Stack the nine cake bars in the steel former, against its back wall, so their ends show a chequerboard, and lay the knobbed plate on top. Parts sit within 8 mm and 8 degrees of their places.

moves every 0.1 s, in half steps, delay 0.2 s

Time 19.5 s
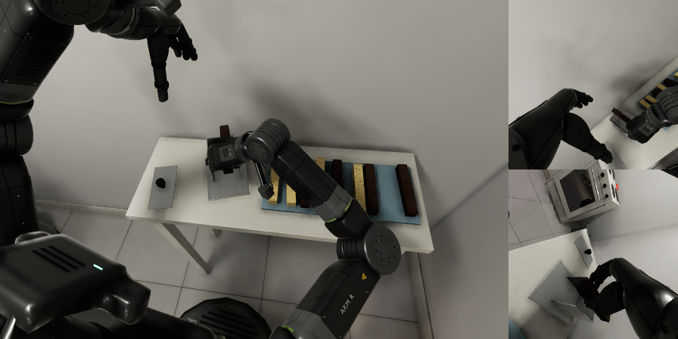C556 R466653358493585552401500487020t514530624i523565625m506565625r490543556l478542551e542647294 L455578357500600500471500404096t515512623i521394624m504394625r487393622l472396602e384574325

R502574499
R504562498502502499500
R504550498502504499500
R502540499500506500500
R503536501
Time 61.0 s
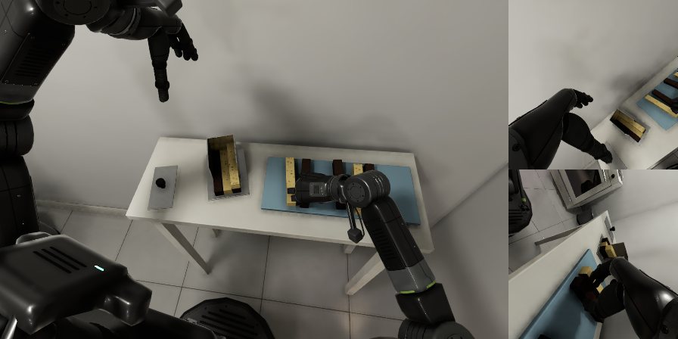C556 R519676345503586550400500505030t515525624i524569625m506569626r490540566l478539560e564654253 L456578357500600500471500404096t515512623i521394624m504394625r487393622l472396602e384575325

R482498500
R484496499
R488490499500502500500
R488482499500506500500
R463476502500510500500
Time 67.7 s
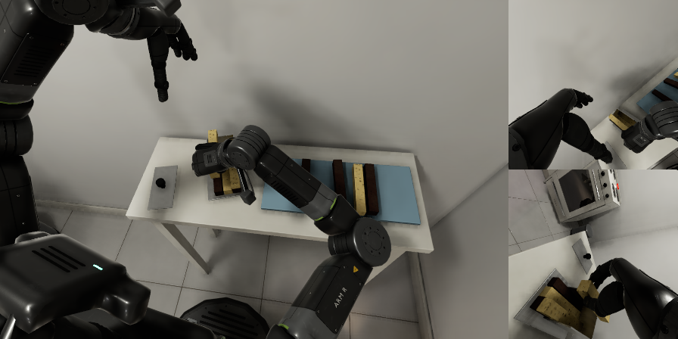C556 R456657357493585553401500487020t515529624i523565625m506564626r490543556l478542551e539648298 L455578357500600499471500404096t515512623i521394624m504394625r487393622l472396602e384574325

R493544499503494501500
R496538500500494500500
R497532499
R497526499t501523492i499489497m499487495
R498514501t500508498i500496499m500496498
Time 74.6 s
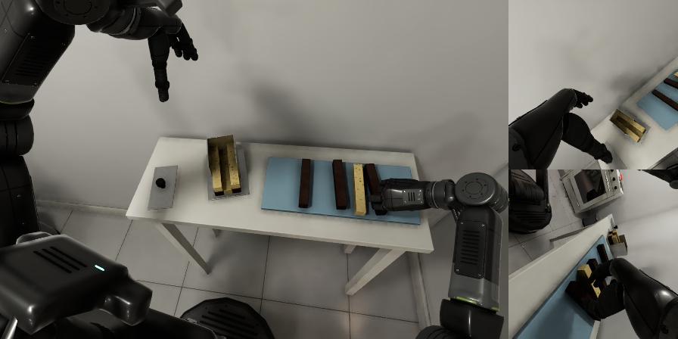C556 R569672335499587550400500499030t515524625i523570625m506569625r490540566l479539560e567647247 L455578357500600499471500404096t515512623i521394624m504394625r487393622l472396602e383575325

hold
R500504500
R502512499499502498500
R502520499
R499522498
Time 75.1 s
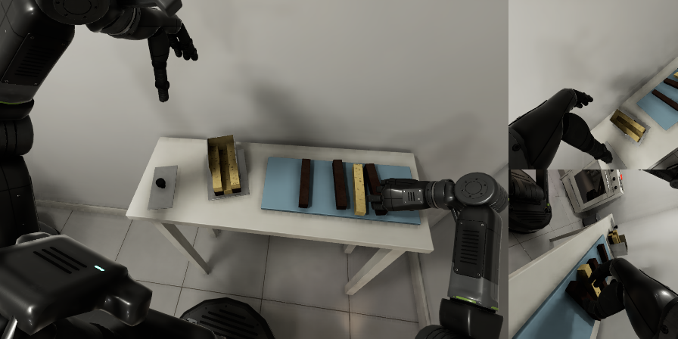C556 R570672335499587550400500499030t515524625i523570625m506569625r490540566l479539560e567647247 L455578357500600500471500404096t515512623i521394624m504394625r487393622l472396602e383575325

R497522499
R497520499t500503500i500498500m500498500
R497514499t500505500i500496500m500495500
R496510497t500505500i500496500
R497504499t500505500i500496500m500495500
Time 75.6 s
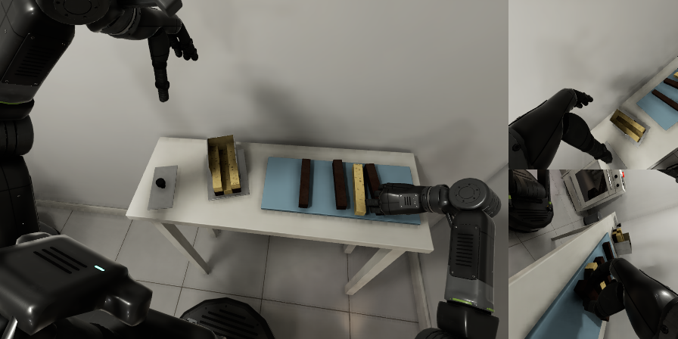C556 R570678335500587550400500500028t515526625i523568625m506568625r490540566l479539560e566649246 L456578357500600499471500404096t515512623i521394624m504394625r487393622l472396602e383575325

R499502498t500501500i501500500m500499500
Rt501512497i500495499m500495498r500500499l500500499
Rt502524492i499490497m500490496r500500497l500500497
R497500499t504531487i498485495m499485493l501500497
Rr500500497l501501497
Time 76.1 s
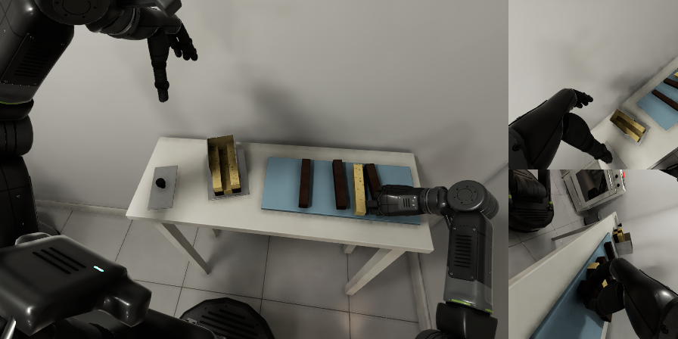C556 R570679335500587550400500500022t515529625i524566625m506565625r490540565l479539559e566649246 L455578357500600500471500404096t515512623i521394624m504394625r487393622l472396602e383575325

Rt504530488i497484495m499484494r500500497l501501497
hold
Rr500500497l500500498
R497488499
R497468499t505531487r500501497l500500498
R496438500
R488412499
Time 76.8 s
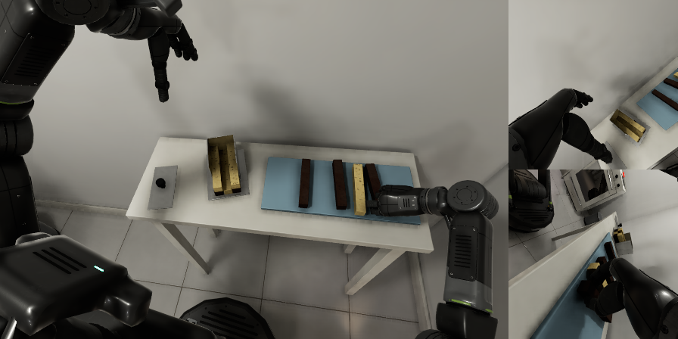C556 R570679335500587549400500500020t515530624i523565625m506564625r490540559l479540554e566649246 L456578357500600500471500404096t515512623i521394624m504394625r487393622l472396602e383575325

R465408497501500497500t503531488m500485493r500501499l500501499
R433422494498498492500e504476494
R405446492497496488500e504484489
R389466491498494486500r499501499l500501499e503488492
R385480490498494486500e501496497
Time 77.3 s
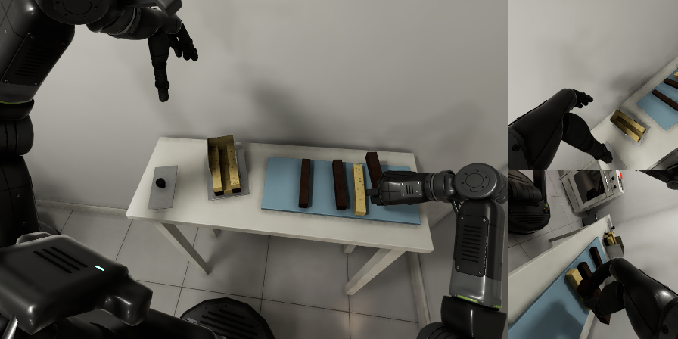C556 R561660335503587549400504499020t516530624i523565625m506564625r490542557l478541552e567644247 L455578357500600499471500404096t515512623i521394624m504394625r487393622l472396602e383574325

R382482490496494486500e499496512
R380484490496494486500e497498526
R383484491496494486500e494498538
R383482491497494488500e491496551
R383482491497494488500e487494561
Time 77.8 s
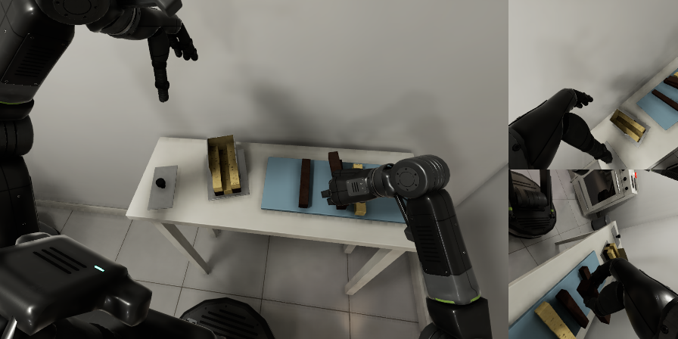C556 R536656332511588547401516494020t516530624i523565625m506564625r490542556l478542551e567643249 L456578357500600499471500404096t515512623i521394624m504394625r487393622l472396602e383575325

R382484490496494486500
R385482490498494486500
R383484491498494486500
R382486490496494486500
R381490488497494488500
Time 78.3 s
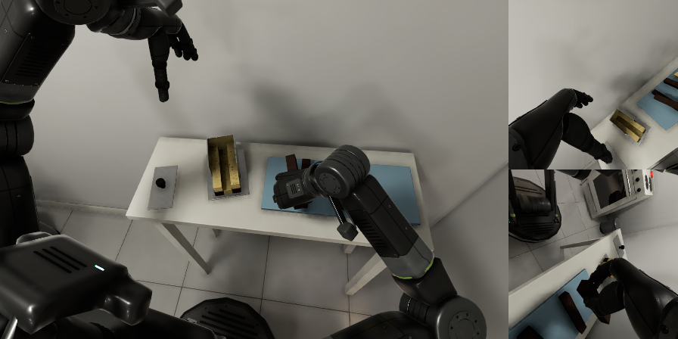C556 R507652330520587545404527489020t516530624i523565625m506564625r490542556l478542551e563641265 L456578357500600499471500404096t515512623i521394624m504394625r487393622l472396602e384575325

R383498487498496492500
R388508487500496496500e444480578
R395516488499498498500
R413516488
R439512489t502530488r500501500
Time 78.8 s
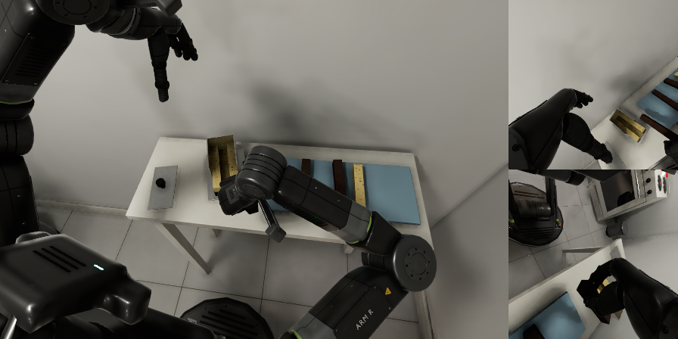C556 R476652327526586544408536484020t516530624i523565625m506564625r490542556l478542551e547635292 L455578357500600499471500404096t515512623i521394624m504394625r487393622l472396602e384575325

R466506494
R485502496
R492500497
hold
hold
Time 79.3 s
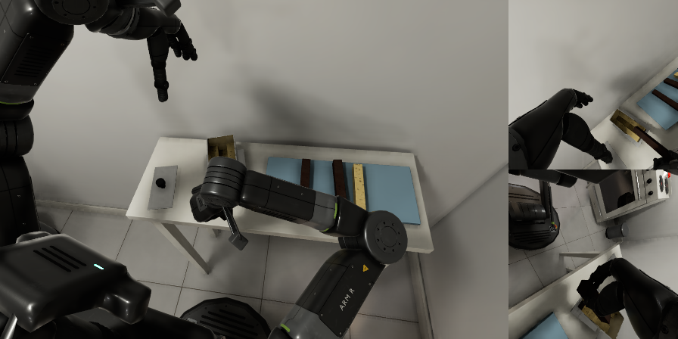C556 R465655326526586543408536484020t515530624i523565625m506564625r490543556l478542551e541634297 L455578357500600500471500404096t515512623i521394624m504394625r487393622l472396602e384575325

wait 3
R501498497
hold
R501498497
hold
hold
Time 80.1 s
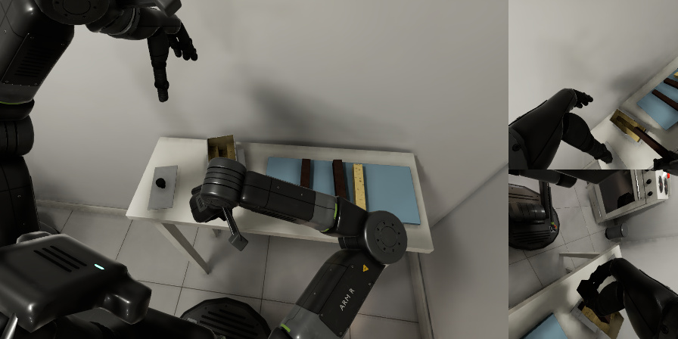C556 R465655325526586543408536484020t515530624i523565625m506564625r490543556l478542551e541634297 L455578357500600499471500404096t515512623i521394624m504394625r487393622l472396602e384575325

hold
R497508499500496500500
R498518501500494500500
R498526501
R500526500500498500500
R499526498500498500500
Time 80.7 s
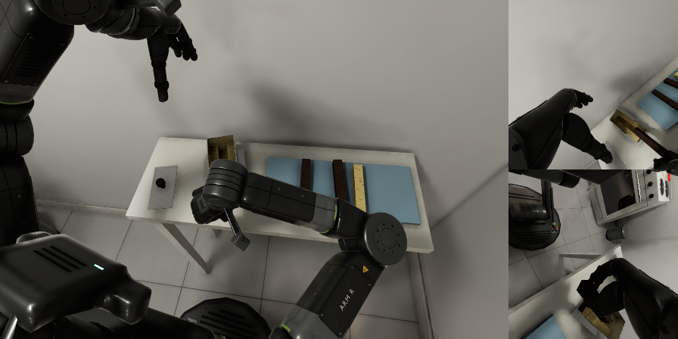C556 R465657326525586544408536482020t515530624i523565625m506564625r490543556l478542551e542636297 L455578357500600499471500404096t515512623i521394624m504394625r487393622l472396602e384575325

R497522499500496500500
R496516502500496500500
R497510504500494500500
R497506504499494503500
R497504504500494509500
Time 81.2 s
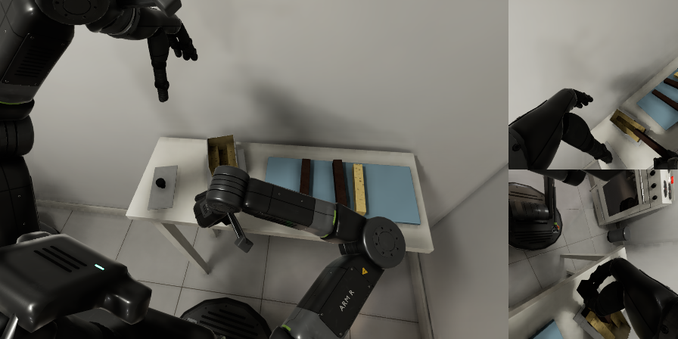C556 R464663326524587544409536479020t515530624i523565625m506564625r490543556l478542551e542640296 L455578357500600499471500404096t515512623i521394624m504394625r487393622l472396602e384575325

R500502504499498521500
R505502506497504530500
R507506510496508533500
R505510511498508532500
R502518513503506525500
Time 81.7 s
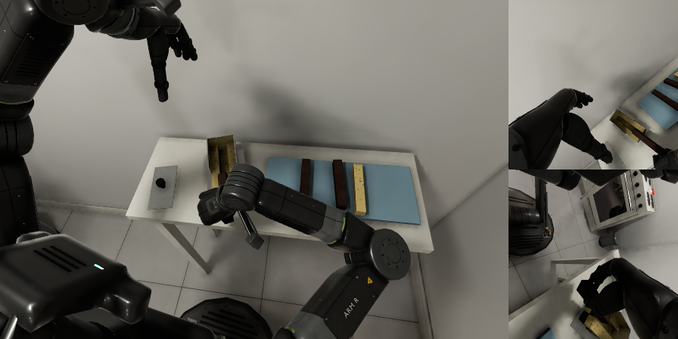C556 R464665328509590543405521478020t515530624i523565625m506564625r490543556l478542551e546646292 L455578357500600499471500404096t515512623i521394624m504394625r487393622l472396602e384575325

R502528514508506521500
R500532518512504516500
R500532518512504512500
R498524514510502506500
R497512508
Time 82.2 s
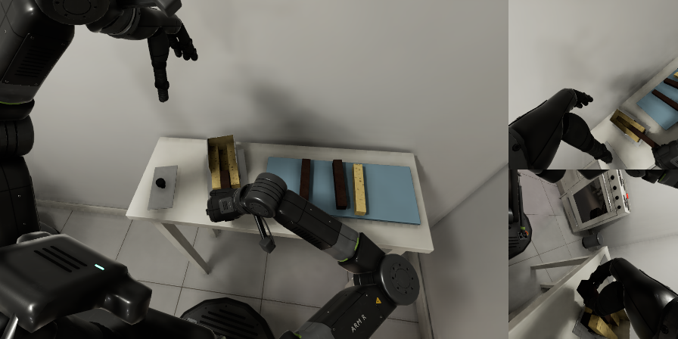C556 R465672333493588547401502483020t515530624i523565625m506564625r490543556l478542551e551658281 L455578357500600499471500404096t515512623i521394624m504394625r487393622l472396602e384575325

R497504504503500501500
hold
R497498499502500499500
hold
hold
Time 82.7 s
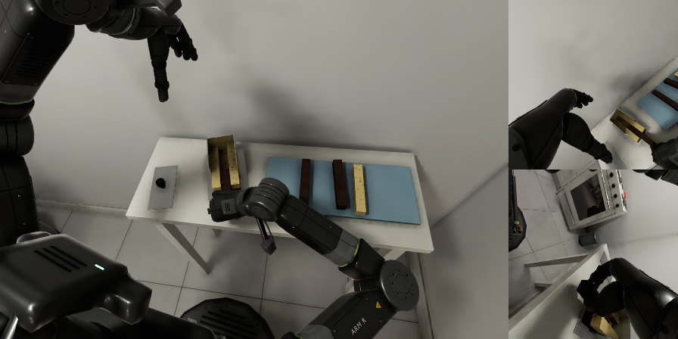C556 R464674334492587549401501483020t515530624i523565625m506564625r490543556l478542551e551660279 L455578357500600499471500404096t515512623i521394624m504394625r487393622l472396602e384575325

R497500521
R494500543
R491502555503500501500
R490502553
R493500541504500500500
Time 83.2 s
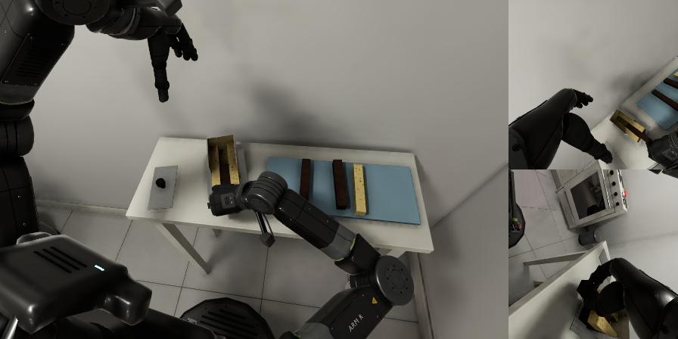C556 R464674340492586550401501483020t515530624i523565625m506564625r490543556l478542551e549660282 L455578357500600500471500404096t515512623i521394624m504394625r487393622l472396602e384575325

R495498527t501523492i499488496m499488494
R497498512t500508498i500496499m500496498
R498498505t500499500i500501500m500501500
Rt500499500m500501500
R500498496t500499500i499502500m500502500
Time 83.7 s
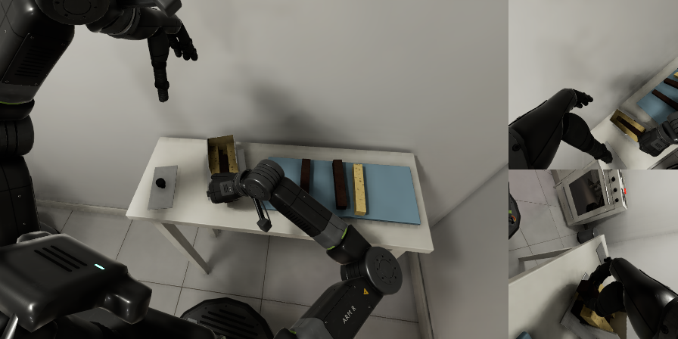C556 R462675348492585551401501483022t515529625i523565625m506565625r490543556l478542551e545661287 L455578357500600500471500404096t515512623i521394624m504394625r487393622l472396602e384575325

R499498489t500499500i500502500m500502500
R501498484t500495500i500505500m500504500r500499501l500499501
R501500471498504501500t500496500i500503500m500503500r500500503
R504502458494508501500t500498500i500501500r500499504l501498505e518496478
R504502452r500497505l501499504e521494474
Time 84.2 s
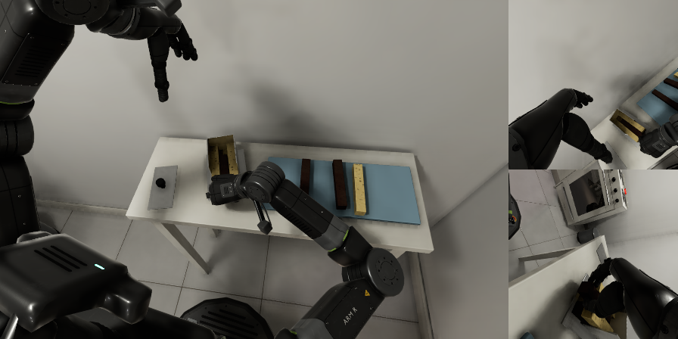C556 R463675346492585552401501483031t515524625i523570626m506569626r490542557l478541551e546661286 L455578357500600499471500404096t515512623i521394624m504394625r487393622l472396602e384575325

R506498457i501499500r500497504
R510498471r500498503l501499503
R516498488r500500502
R521498501r500500502l500499502
R521498512l500500502
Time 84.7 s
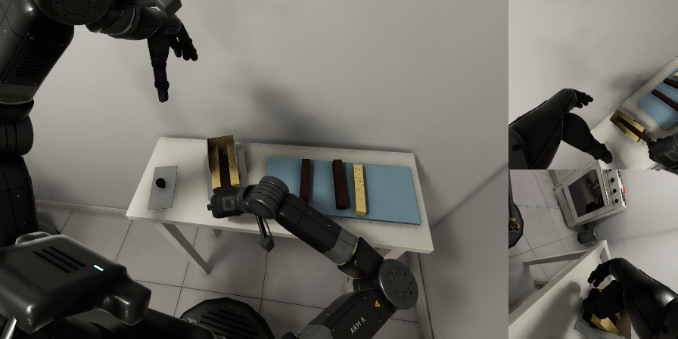C556 R465675337494587550401500487032t515523625i524570626m506570626r490539563l479539557e551660280 L455578357500600500471500404096t515512623i521394624m504394625r487393622l472396602e384575325

R512498525r500501502
R499498536
R492498544
R493498545
R495498536
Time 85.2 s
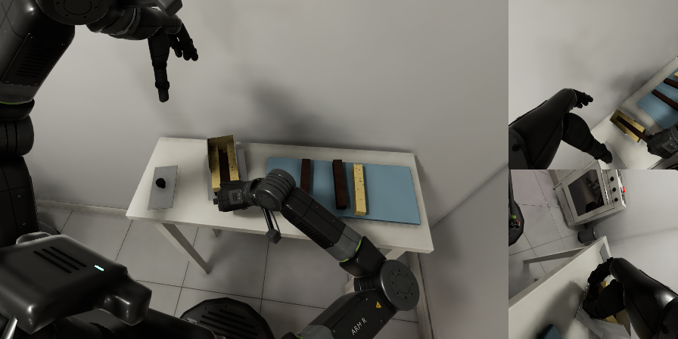C556 R468675343493587549401500487032t515523625i524570626m506570626r490540566l479539559e551660280 L456578357500600500471500404096t515512623i521394624m504394625r487393622l472396602e384575325

R495498522
R498496510
R497496504
R498498501
hold
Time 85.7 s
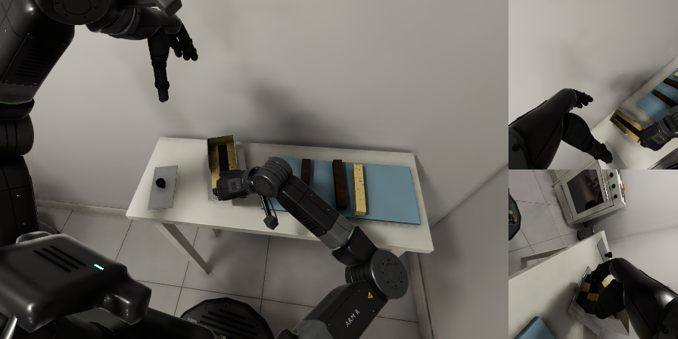C556 R467675350494587549401500487032t515523625i524570626m506570626r490540566l479539559e547660284 L455578357500600499471500404096t515512623i521394624m504394625r487393622l472396602e384575325

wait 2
R500488482m500499500
R504474467t500501500
R518448463500502500500
R535432472500504500500
R567446482500506500500
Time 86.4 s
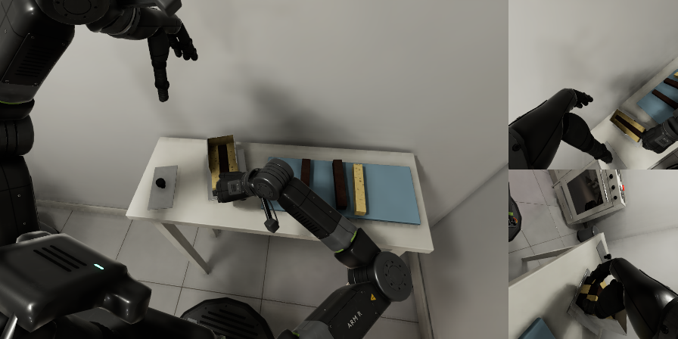C556 R468672346494587550401500487031t515524625i524570626m506570625r490540566l479539559e549659283 L455578357500600499471500404096t515512623i521394624m504394625r487393622l472396602e384575325

R597476489500510500500
R614498492500512500500
R615502494500512500500
R613500495500510500500e534486426
R613500495499510498500
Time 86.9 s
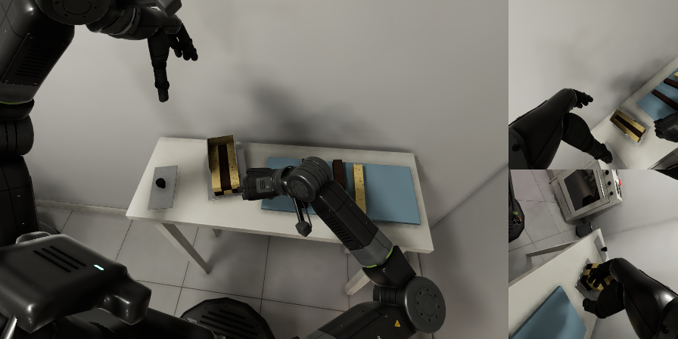C556 R490664343497586550400500494030t515524625i524570626m506569625r490540566l479539559e558654271 L456578357500600499471500404096t515512623i521394624m504394625r487393622l472396602e384575325

R613500495499512498500
R610502494499512498500
R612506493500512500500
R612510493500512500500
R606518494
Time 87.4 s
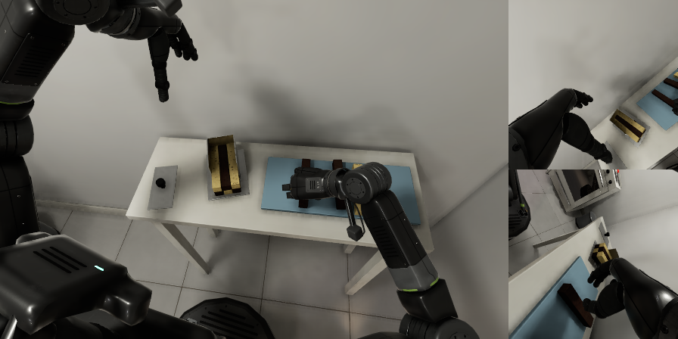C556 R519665342502587550400500504030t515524625i524570626m506569625r490540566l479539559e565651254 L455578357500600500471500404096t515512623i521394624m504394625r487393622l472396602e384575325

R593524496
R569524496
R543516497e502494490
R519508498
R508502498
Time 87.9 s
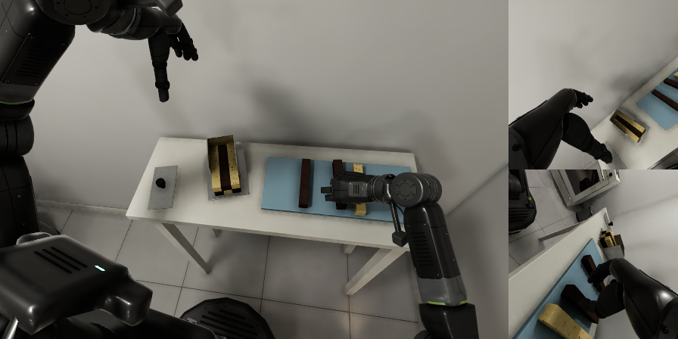C556 R543671341503587550400499508030t515524625i524570626m506569625r490540566l479539559e566650245 L456578357500600500471500404096t515512623i521394624m504394625r487393622l472396602e383575325

hold
hold
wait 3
R496496500
hold
hold
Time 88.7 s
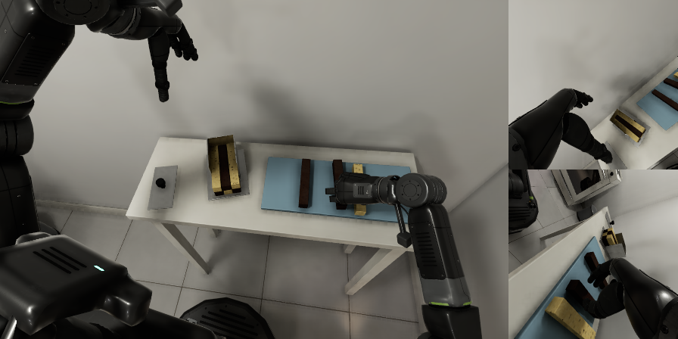C556 R544672341504587550400500508030t515524625i524570626m506569625r490540566l479539559e566650245 L456578357500600499471500404096t515512623i521394624m504394625r487393622l472396602e383575325

hold
R497504499
R497512499
R497520499
R497522499
R496522497
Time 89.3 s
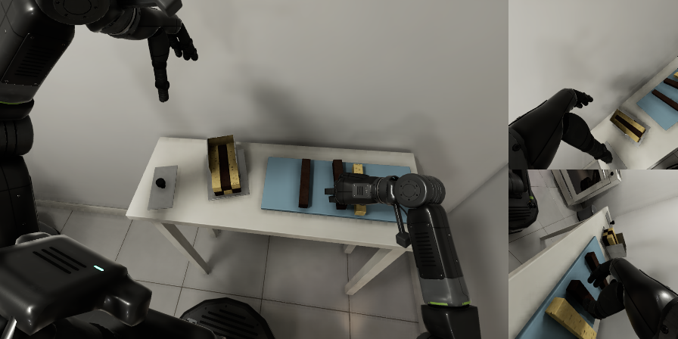C556 R544673341504587550400500508030t515524625i524570626m506569625r490540566l479539559e566650245 L455578357500600500471500404096t515512623i521394624m504394625r487393622l472396602e383575325

R496520497t500504500i500497500m500497500
R497514499t500506500i500494500m500495500
R499512498t500506500m500495500
Rt500501500m500499500
R499504498t501512496i499494498m500495497r500500499l500501499
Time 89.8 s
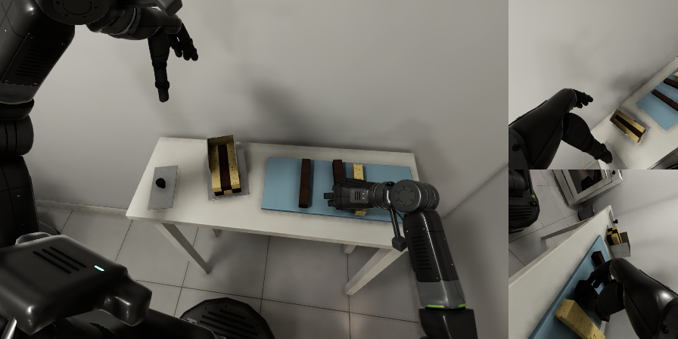C556 R544679341504587550400500508025t515527625i524567626m506567626r490540566l479539559e566652244 L456578357500600500471500404096t515512623i521394624m504394625r487393622l472396602e383575325

Rt503524491i498489496m499489495r500500497l501500498
Rt504532487i498485495m499485494l501500497
Rt504530488i498485495r500500497l501500497
R497498499r500500497
Rr500500497l500500498
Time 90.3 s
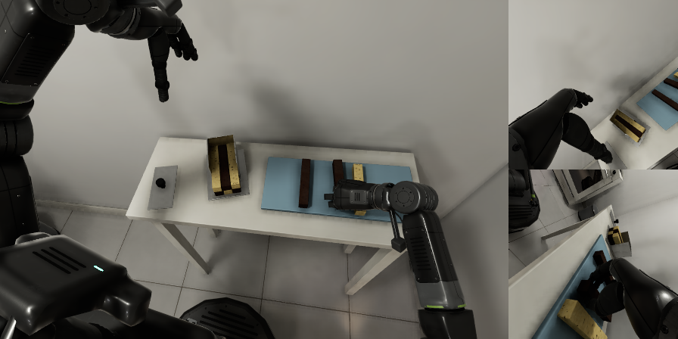C556 R544680341504587550400500508020t515530624i524565625m506565625r490540564l479539557e566652244 L456578357500600500471500404096t515512623i521394624m504394625r487393622l472396602e383575325

Rr500500497l500500498
hold
R497488499r500501497l500501498
R497468499
R494440501
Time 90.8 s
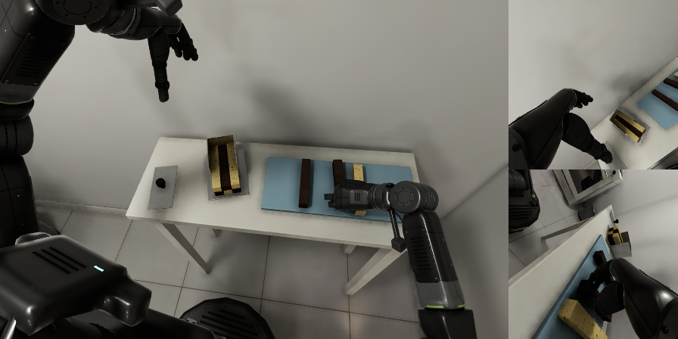C556 R544680341504587550400500508020t515530624i524565625m506565625r490540559l479539554e566652244 L456578357500600499471500404096t515512623i521394624m504394625r487393622l472396602e383575325

R489414501r500501499l500501499
R470406507
R442418517502494499500
R415442527502490499500r499501499l500501499e491492560
R402462531500488500500e486496564
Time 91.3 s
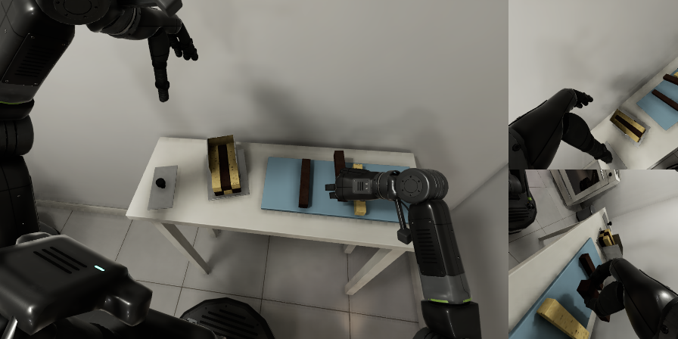C556 R542665341504587550400500508020t515530624i524565625m506565625r490541557l478541552e566649248 L456578357500600500471500404096t515512623i521394624m504394625r487393622l472396602e383574325

R394472533502488499500e482498569
R392476534503488501500e477504568
R392476534503490501500e473500573
R392476534503490501500e467496575
R391478532502488499500
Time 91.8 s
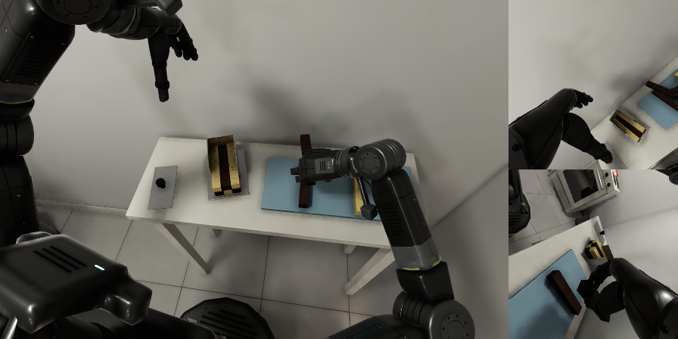C556 R516655350499586551400500498020t515530624i524565625m506565625r490542556l478542551e561648268 L455578357500600499471500404096t515512623i521394624m504394625r487393622l472396602e384575325

R392478529503488501500
R392482525503490501500
R389486517503492501500
R390492510
R395496503e460490550
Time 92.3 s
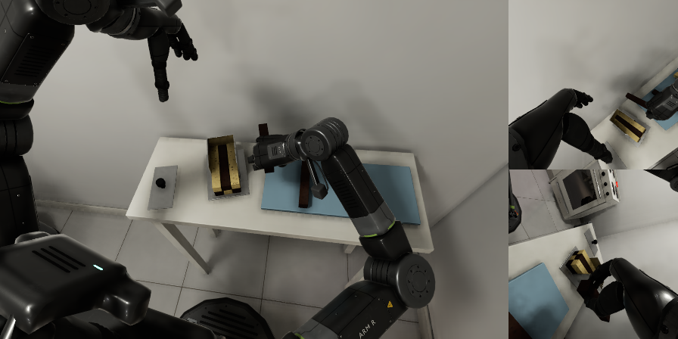C556 R488650358494585552401500488020t515530624i524565625m506565625r490542556l478542551e550647286 L455578357500600499471500404096t515512623i521394624m504394625r487393622l472396602e384574325

R413498499
R438498496
R465498497
R483498497500498500500
hold
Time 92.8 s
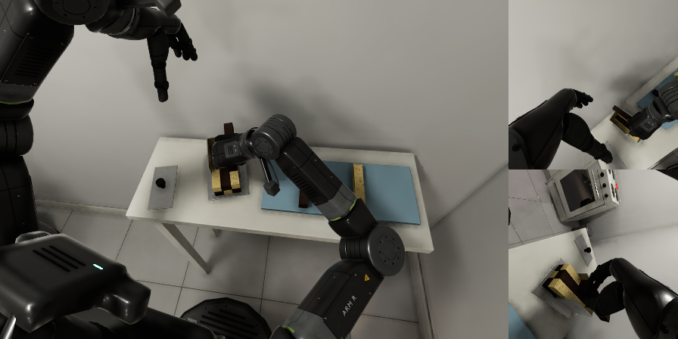C556 R468650359494585552401500487020t515530624i524565625m506565625r490542556l478542551e543645294 L455578357500600499471500404096t515512623i521394624m504394625r487393622l472396602e384574325

R496498497
hold
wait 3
R501498497
hold
hold
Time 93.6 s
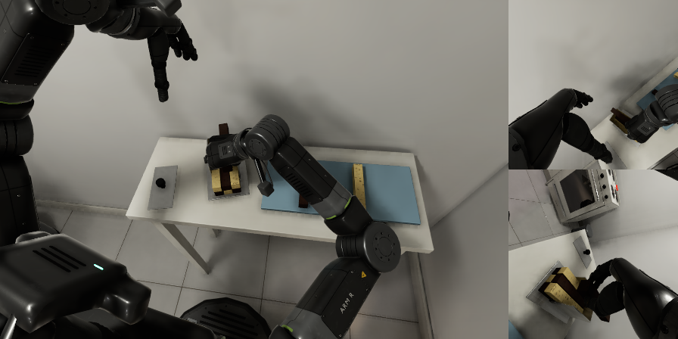C556 R466650358493585552401500486020t515530624i524565625m506565625r490542556l478542551e542645295 L455578357500600499471500404096t515512623i521394624m504394625r487393622l472396602e384574325

R499498498
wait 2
R502518499501500502500
R504540500
R506554499502500504500
R506554499504502503500
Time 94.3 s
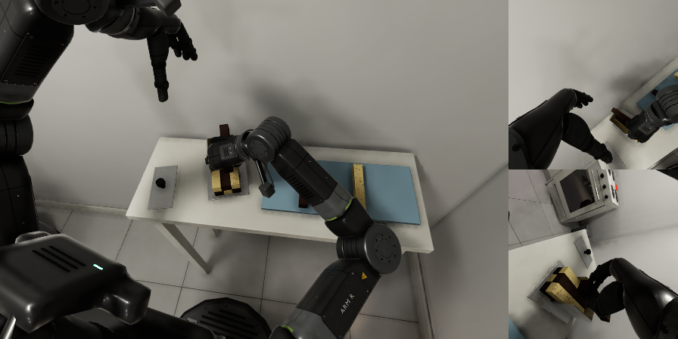C556 R466653358493585552401500486020t515530624i524565625m506565625r490542556l478542551e542646295 L455578357500600500471500404096t515512623i521394624m504394625r487393622l472396602e384574325

R506550499503504501500
R504544500500506500500
R501534502
R498528501t504522492i498488496m500488495r500501500
R499516503t502508498i499496499m500496499r500501500
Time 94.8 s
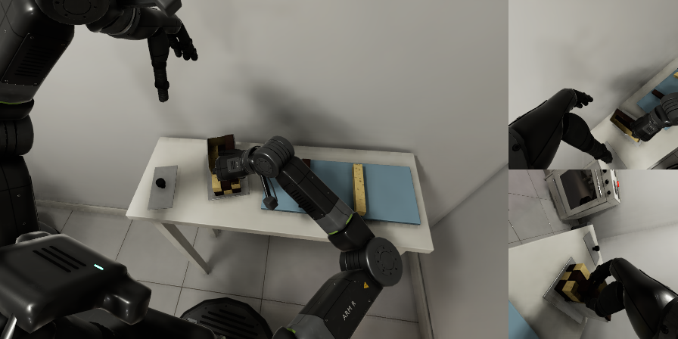C556 R468665359493585553401498489020t514530624i524565625m506565625r490542556l478542551e544654290 L455578357500600499471500404096t515512623i521394624m504394625r487393622l472396602e384574325

R499506503t500499500i500501500m500501500r500499500
Rt500499500i500502500r500499500
R499498498t500499500i500502500m500501500
Rt500498500i500502500m500502500
R498496496t500497500i500503500m499504500
Ri500502500
